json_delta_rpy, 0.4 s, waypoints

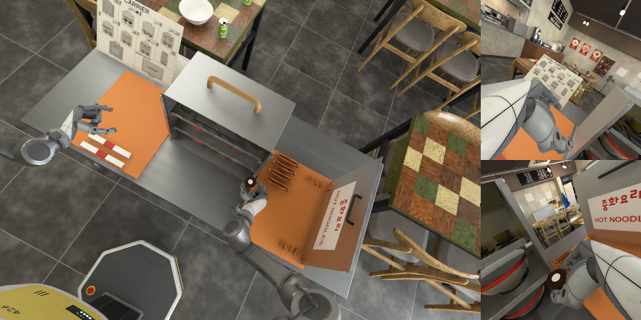R 678 -276 162, 65 51 -56, 62 -79 0, 22, tips 14 24 134, 16 76 135, 7 49 68, -11 46 60. L 605 260 277, 63 -63 -46, -71 -71 0, 40, tips 12 -12 134, 16 -90 136, 7 -47 80, -11 -43 71. Base. Camera 382 -204 1077, 37 1 -93, 44 -88 17

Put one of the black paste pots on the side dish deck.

{"right": {"position": {"x": 1.5, "y": 134.8, "z": 60.6}, "rotation": {"roll": 0.1, "pitch": -0.2, "yaw": -2.0}, "grip": 0.07, "thumb": {"thumb_x": 1.0, "thumb_y": 22.2, "thumb_z": -5.1}, "index": {"index_x": 2.9, "index_y": -20.8, "index_z": -5.8}, "middle": {"middle_x": 0.0, "middle_y": -0.8, "middle_z": 0.6}, "ring": {"ring_x": 0.0, "ring_y": -0.8, "ring_z": 0.6}}, "left": {"position": {"x": 0.1, "y": 0.6, "z": -0.5}, "thumb": {"thumb_x": -0.2, "thumb_y": -0.3, "thumb_z": 0.0}, "index": {"index_x": 0.0, "index_y": 0.1, "index_z": 0.0}, "middle": {"middle_x": 0.0, "middle_y": 0.0, "middle_z": 0.1}, "ring": {"ring_x": 0.0, "ring_y": -0.7, "ring_z": -0.4}}, "base": {"forward": 0.0, "left": -0.1, "turn_left": 0.0}}
